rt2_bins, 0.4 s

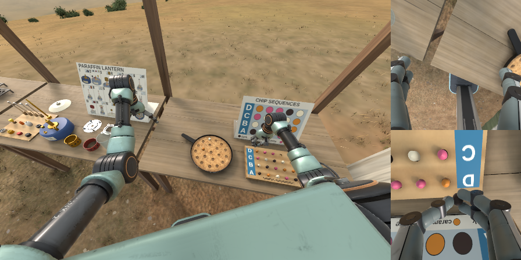R 453 -500 85, 0 0 -100, 41 91 0, 5, tips 0 -11 145, 12 10 146, -12 11 146. L 628 150 267, 0 0 -100, 0 -100 0, 126, tips 0 75 145, 12 -74 147, -12 -74 147. Base. Camera 127 -20 793, 59 -14 -79, -23 -97 0

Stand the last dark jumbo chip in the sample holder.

0 92 63 125 128 128 128 255 128 128 128 128 128 128 128 128 128 128 128 128 128 128 128 0 128 128 128 128 128 128 128 128 128 128 128 128
